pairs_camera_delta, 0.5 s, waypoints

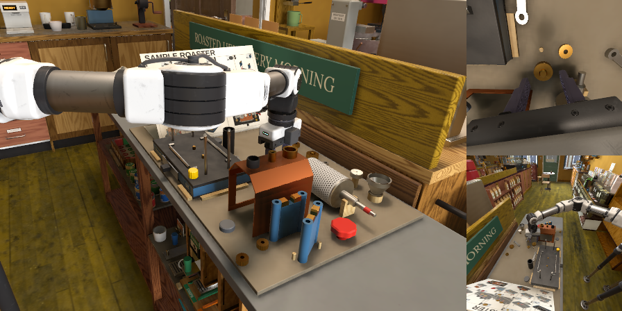R 114 26 902, -2 89 46, 71 -31 63, 52. Base. Camera 494, 2 -89 -46

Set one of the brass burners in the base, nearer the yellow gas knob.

position x=-3 y=+31 z=+15
